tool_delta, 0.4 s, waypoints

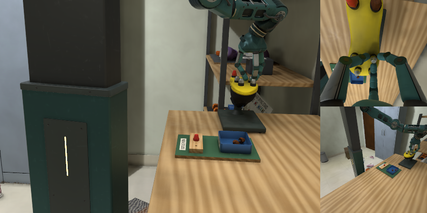R 335 201 1214, 5 100 2, 87 -3 -49, 23, tips 0 -20 153, 17 10 153, -17 10 153. Base. Camera 1207, 0 25 97, 100 -1 0

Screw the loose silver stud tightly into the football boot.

R500500501500500506477t500504499i491495499m508495499 B500500500
